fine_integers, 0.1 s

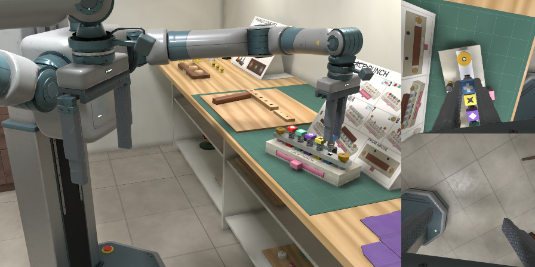R 400 -451 1072, 0 0 -100, 0 -100 0, 128. L 741 146 926, 0 0 -100, -55 -83 0, 23. Base. Camera 774 -987 1382, -32 86 -39, 94 35 0
39998,-45091,107180,-31392,-8,37,12800,74113,14616,92580,30078,-9043,-2,2291,0,0,0

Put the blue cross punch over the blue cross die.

40007,-45080,107179,-31401,-8,20,12800,74149,14638,92288,30079,-9042,-3,0,1,0,1
